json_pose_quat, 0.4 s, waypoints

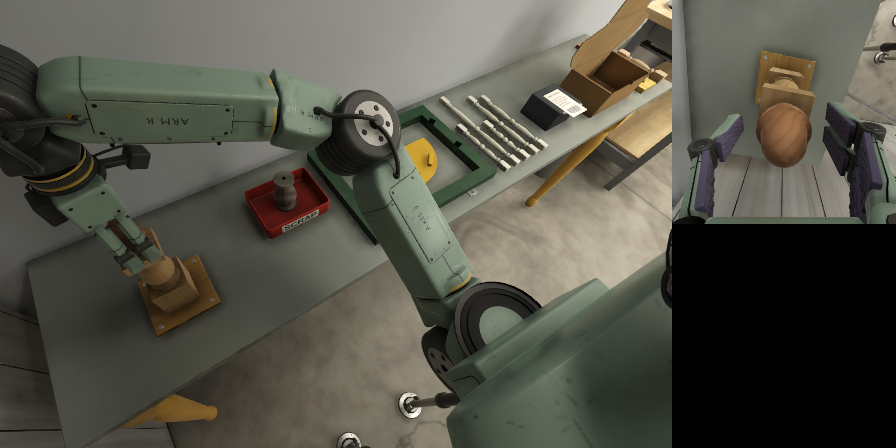R 600 391 242, 0 0 -100, -96 -26 0, 82. Base. Camera 258 264 690, 43 -31 -85, -48 -87 8
{"arm": {"position": [0.600, 0.391, 0.242], "rotation": [0.002, 0.795, -0.606, -0.001], "gripper": 0.082}, "base": [0.000, 0.000, 0.000]}

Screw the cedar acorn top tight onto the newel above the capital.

{"arm": {"position": [0.601, 0.381, 0.250], "rotation": [0.007, 0.808, -0.589, 0.007]}}
